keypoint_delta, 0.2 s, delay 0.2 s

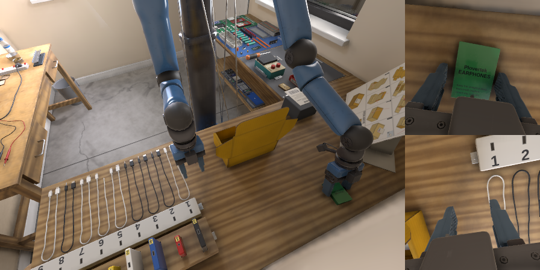R -69 563 296, 8 98 -19, -92 0 -38, 51. L 442 672 263, 9 95 -30, -96 0 -28, 72. Base. Camera 688, -5 78 62, 100 6 0

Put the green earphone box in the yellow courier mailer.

R500500500500500500500500500 L500500500505499501496499498 B500500500
